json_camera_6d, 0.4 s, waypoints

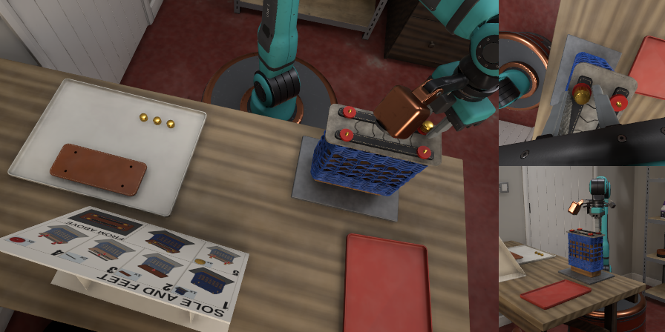R 361 -84 664, -4 40 91, 31 87 -37, 31. Base. Camera 826, 5 -40 -91
{"arm": {"position": [0.361, -0.084, 0.664], "rotation": [0.950, -0.269, 0.161, 0.310, 0.874, -0.373], "gripper": 0.031}, "base": [0.000, 0.000, 0.000]}

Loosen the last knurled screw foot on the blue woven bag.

{"arm": {"position": [0.360, -0.084, 0.664], "rotation": [0.769, 0.599, -0.222, -0.638, 0.694, -0.335], "gripper": 0.031}, "base": [0.000, 0.000, 0.000]}
